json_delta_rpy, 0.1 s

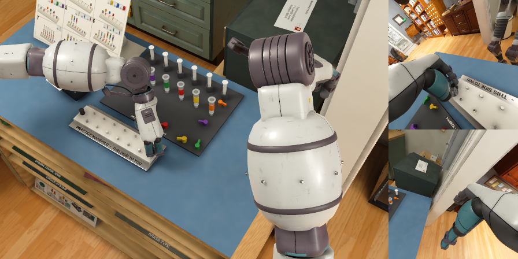R 792 -154 492, 0 0 -100, 100 0 0, 119, tips 21 -14 152, 30 130 154, 6 130 155. L 639 209 54, 1 -1 -100, 30 96 -1, 6, tips 21 -44 152, 34 -71 154, 8 -68 154. Base. Camera 285 -440 1189, 36 44 -82, 76 -65 -2

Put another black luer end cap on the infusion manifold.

{"left": {"rotation": {"roll": 0.2, "pitch": 0.1, "yaw": -10.4}, "grip": 0.00}}
